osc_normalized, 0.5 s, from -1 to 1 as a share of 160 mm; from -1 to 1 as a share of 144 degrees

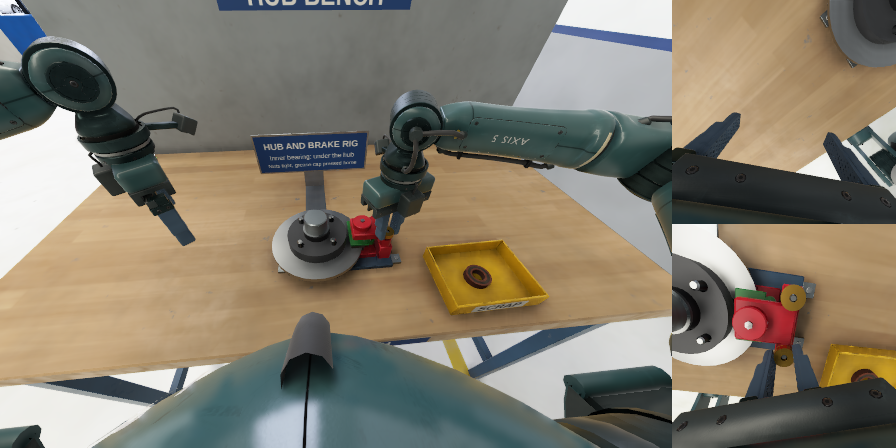R 397 -135 88, 0 0 -100, 36 -93 0, 23. L 410 246 143, 0 0 -100, -81 -58 0, 110. Base. Head -5 46. Camera 109 -7 413, 69 -6 -72, -9 -100 0

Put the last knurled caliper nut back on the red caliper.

[0.002, -0.005, -0.002, 0.004, -0.002, -0.418, 0.74, 0.000, 0.000, 0.000, 0.000, 0.000, 0.000, -0.99, 0.000, 0.000, 0.000, 0.000, 0.000]
